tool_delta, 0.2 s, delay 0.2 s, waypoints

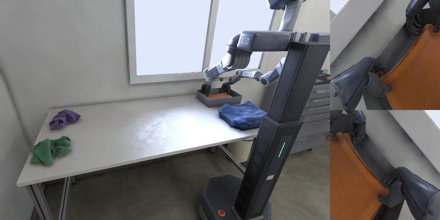R 618 639 1660, 4 100 -4, -61 6 79, 37, tips 15 21 124, 21 73 125, 4 73 126, -12 73 122, -28 75 109. L 424 637 1597, 0 100 -5, -1 -5 -100, 36, tips 15 -21 124, 21 -73 125, 4 -73 125, -12 -73 122, -28 -75 110. Base. Camera 1491, 2 46 89, 100 -4 0

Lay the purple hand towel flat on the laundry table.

R500500499500501500501t500500500i500500500m500500500l500500500 L500499498500500500501t500500500i500500500m500500500r500500500l500501500 B500500500
